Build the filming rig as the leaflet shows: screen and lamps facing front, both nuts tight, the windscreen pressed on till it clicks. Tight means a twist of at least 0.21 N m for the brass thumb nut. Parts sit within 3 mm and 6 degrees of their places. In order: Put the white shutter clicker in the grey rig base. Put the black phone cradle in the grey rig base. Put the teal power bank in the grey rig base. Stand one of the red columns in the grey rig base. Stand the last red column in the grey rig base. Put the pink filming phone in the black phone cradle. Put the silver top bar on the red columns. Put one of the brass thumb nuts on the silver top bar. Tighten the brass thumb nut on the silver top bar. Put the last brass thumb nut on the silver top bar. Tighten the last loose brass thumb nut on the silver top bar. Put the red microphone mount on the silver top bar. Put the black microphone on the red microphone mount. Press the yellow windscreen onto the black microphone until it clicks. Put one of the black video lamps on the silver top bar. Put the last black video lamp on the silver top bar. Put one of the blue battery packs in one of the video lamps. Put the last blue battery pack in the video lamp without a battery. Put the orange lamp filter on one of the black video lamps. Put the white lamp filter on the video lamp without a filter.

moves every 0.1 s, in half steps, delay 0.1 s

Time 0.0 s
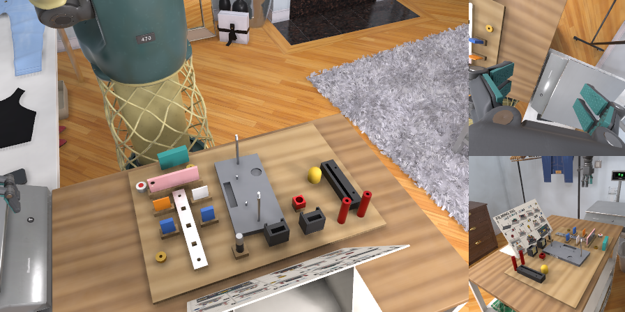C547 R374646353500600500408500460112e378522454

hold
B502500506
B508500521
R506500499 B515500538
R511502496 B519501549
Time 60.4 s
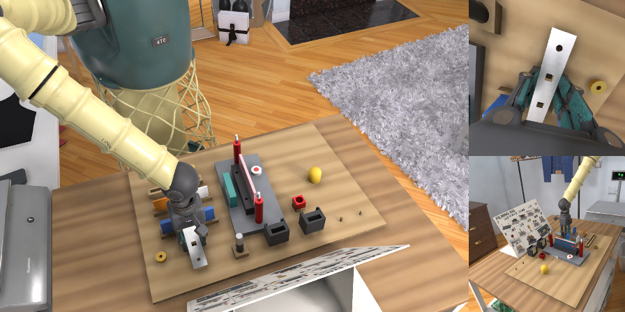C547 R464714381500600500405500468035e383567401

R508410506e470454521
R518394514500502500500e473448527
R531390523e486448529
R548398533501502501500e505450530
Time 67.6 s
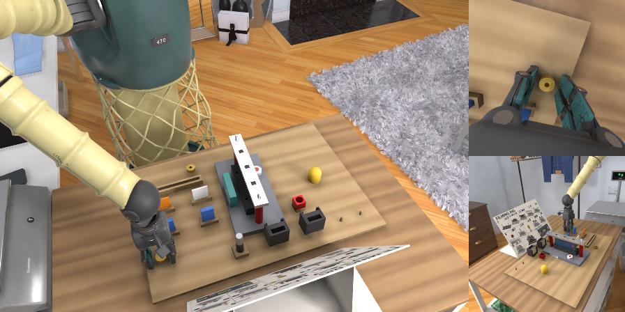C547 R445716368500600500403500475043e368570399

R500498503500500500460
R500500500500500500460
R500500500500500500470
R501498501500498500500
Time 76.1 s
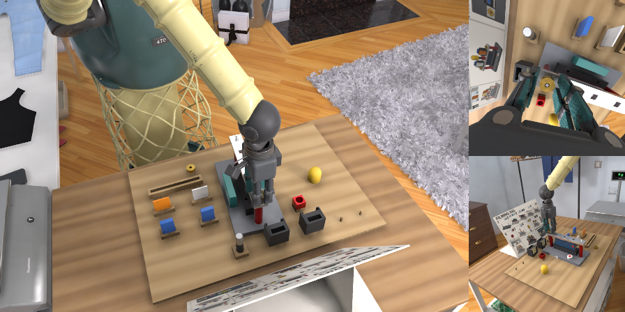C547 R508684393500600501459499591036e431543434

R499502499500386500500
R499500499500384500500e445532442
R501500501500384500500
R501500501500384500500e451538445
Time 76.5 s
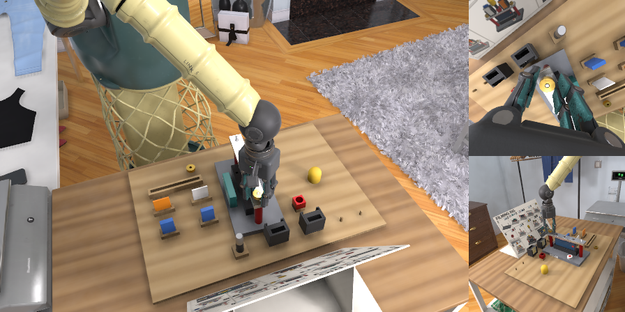C547 R508684393500600500405500531036e420550422

R500500500501384501500
R500500500501384501500e457544452
R501502501503384500500
R501500501501384499500
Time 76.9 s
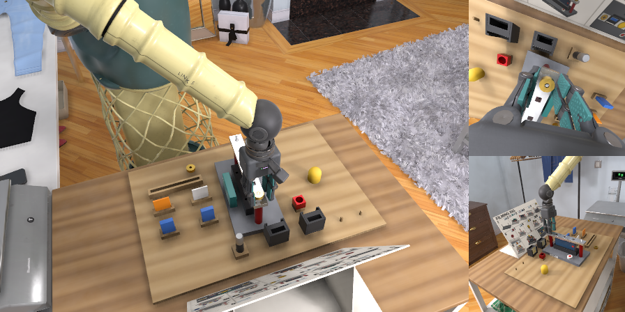C547 R508684393499600500415499447036e411559412

R499500501500386500500e467540465
R500500503500388500500
R500500500501390501500e473542470
R500500500501390501500
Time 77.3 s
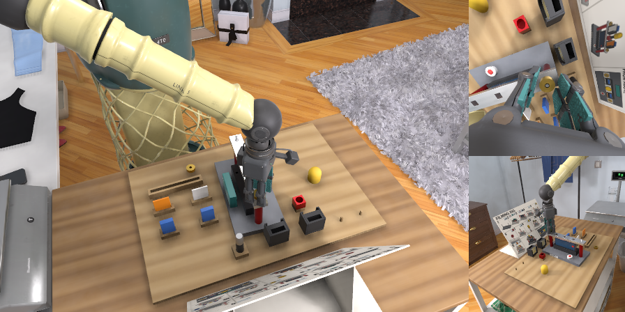C547 R508684393499600500484500401036e404567405

R500500500500390500500e477538475
R501500501500390500500
R501500501500390500500e480536480
R500502500501392501500
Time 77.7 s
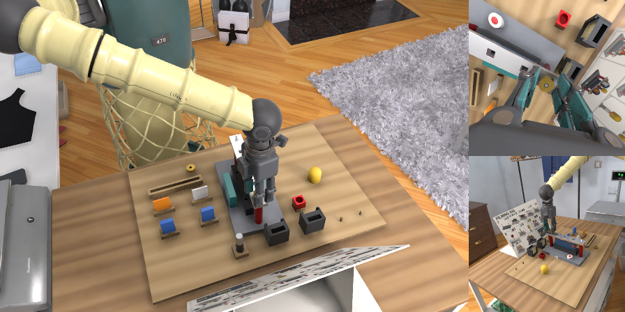C547 R508684393499600499561500421036e400575400

R500500500501394501500e483532483
R501498501500394500500
R501500501500394500500e484532485
R500502503501394501500
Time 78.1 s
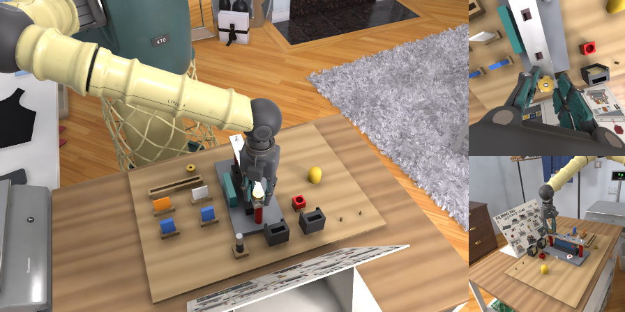C547 R508684393500600499599500489036e397582397

R500500500503396500500e487528488
R500500500500394500500
R501500501500394500500e486524491
R503500503500394500500
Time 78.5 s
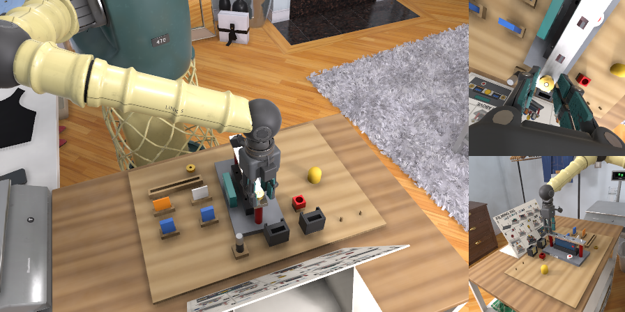C547 R508684393500600499584500554036e395585395

R500500500501402501464e489526491
R500498500500438500500
R500500500500478500500
hold
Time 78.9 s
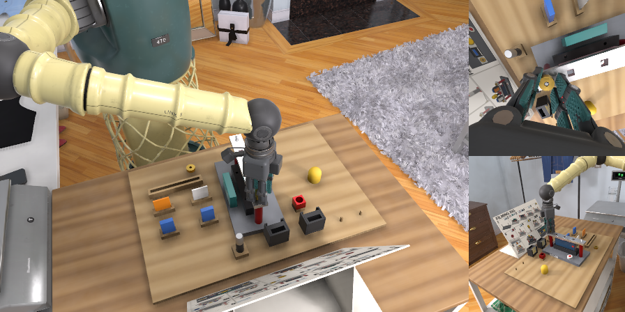C547 R508684393501600500533500594025e393590394

R500500503500508500500
R500500503500544500500
R500500503500584500500e508484506
R500500503500604500500
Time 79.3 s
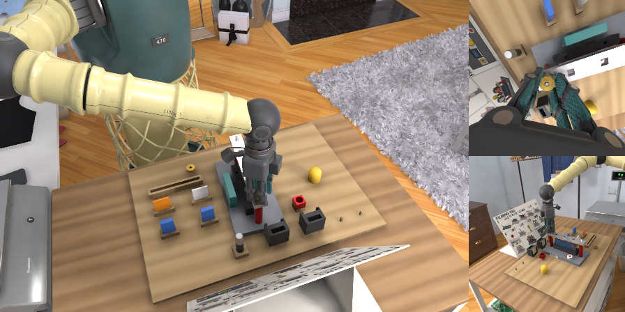C547 R508684393501600499551500586025e394588394

R500500503500606500500e508476509
R500500503500608500500
R501500504500608500500e512476511
R501500504499608499500
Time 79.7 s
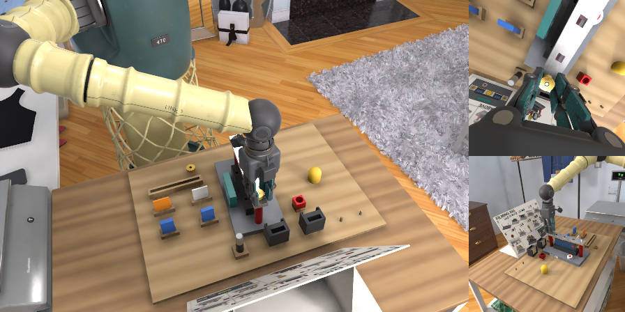C547 R508684393500600499597500524025e396583397

R501500504499608499500e513474512
R501500504500608500500
R502500506500606500500e518472514
R502500506500608500500
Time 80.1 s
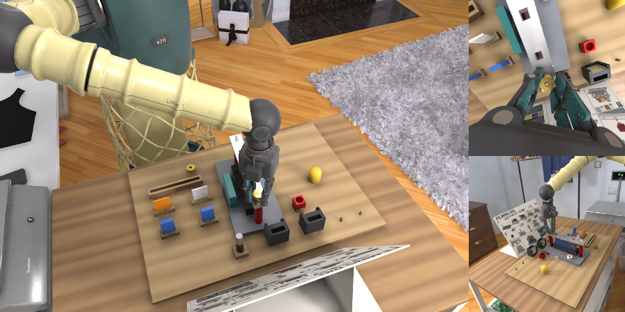C547 R508684393500600499590500457025e398578399

R504500504500610500500e519468518
R504500504499612499500
R504500504499612499500e523464523
R503500503500614500500
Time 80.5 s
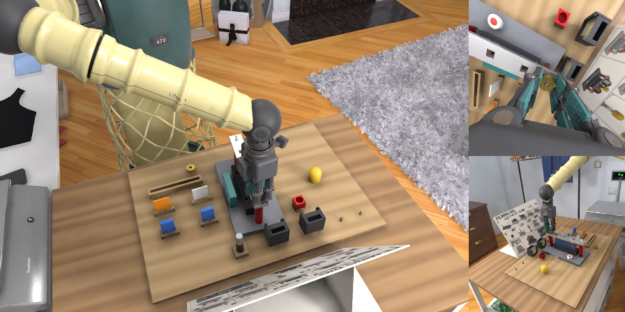C547 R508684393499600500522500402025e403569404

R503500503500614500500e525464526
R503500503499614499500
R504500502497614500500e532458533
R504500502499616501500
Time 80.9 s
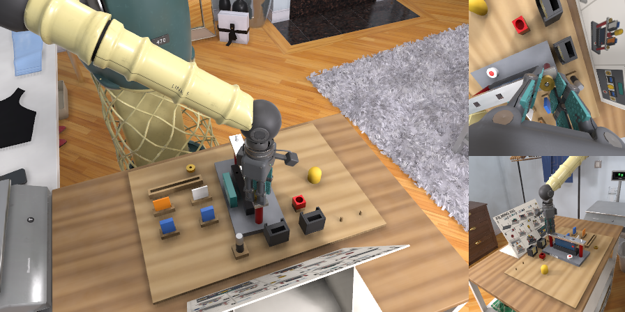C547 R508684393500600501451500413024e407563408

R503500500499618501500e539458541
R503500500497618500500
R503500500497618500500e544458549
R503500500499616501500
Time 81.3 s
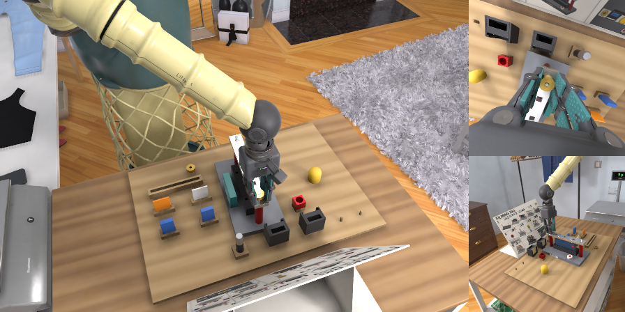C547 R508685394500600501400500491024e416553418

R500500500499616501500
R500498500499618501500e555462558
R500498500499618501500
R500498500499614501500e554472561
